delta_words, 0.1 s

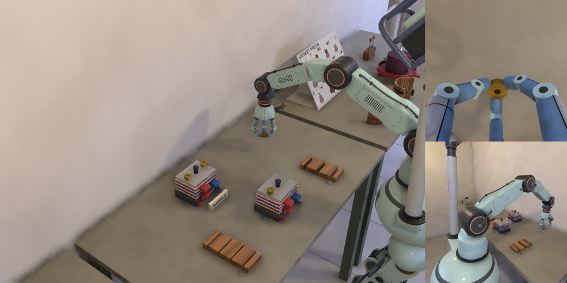R 201 1187 1769, 1 100 0, -14 0 -99, 22, tips 0 -17 146, 17 9 146, -17 10 146. Base. Camera 1269, -1 57 82, 100 2 0

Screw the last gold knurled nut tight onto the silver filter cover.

R right 8 up 21 near 63 tipnear 1 ccw 13 tipright 1 close 15t500513495i484491492m516490492 B500500500
